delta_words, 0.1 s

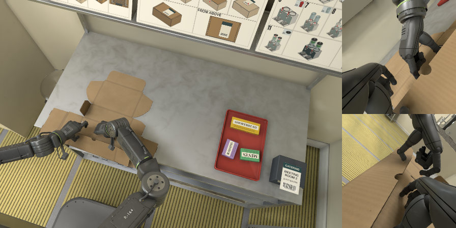R -279 1096 349, 1 100 0, -95 1 33, 45, tips 12 1 104, 13 81 105, 5 37 63, -8 34 56, -18 33 50. L -373 1062 357, 15 97 21, -57 26 -78, 28, tips 13 -12 90, 13 -68 91, 5 -37 62, -8 -34 55, -18 -33 50. Base. Camera 1829, 2 92 39, 100 -2 0

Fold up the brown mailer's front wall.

R right 1 down 9 near 2 tipaway 0 close 15t500506501i502493502m500500500r500500500l500500500 L down 3 away 2 cw 1t498500500i500501500m500500500l500500500 B500500500
